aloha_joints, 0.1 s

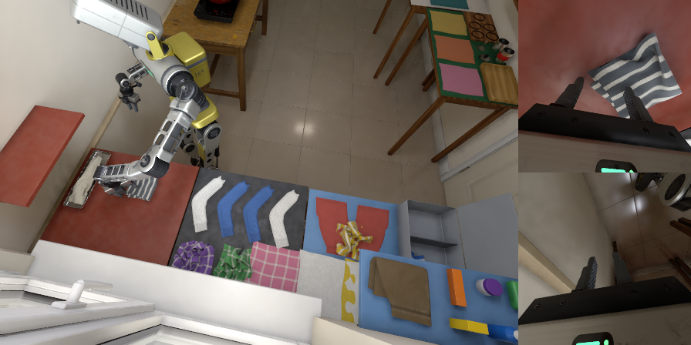R joints -37 22 13 120 26 -75 150, 223 -346 757, 18 0 -98, -49 87 -9, 29. L joints 72 27 -103 71 83 -68 -53, 485 162 811, -7 1 -100, -98 18 7, 73. Torso joints 479. Base. Camera 296 912 1980, -29 -33 -90, -77 64 2
[1.254, 0.468, -1.796, 1.234, 1.454, -1.188, -0.932, 0.66, -0.647, 0.389, 0.231, 2.096, 0.450, -1.316, 2.624, 0.27, 0.479, 0.000, 0.000, 0.000]

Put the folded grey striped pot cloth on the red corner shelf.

[1.248, 0.461, -1.795, 1.219, 1.455, -1.186, -0.937, 0.66, -0.647, 0.389, 0.231, 2.096, 0.450, -1.316, 2.624, 0.27, 0.479, 0.000, 0.000, 0.000]
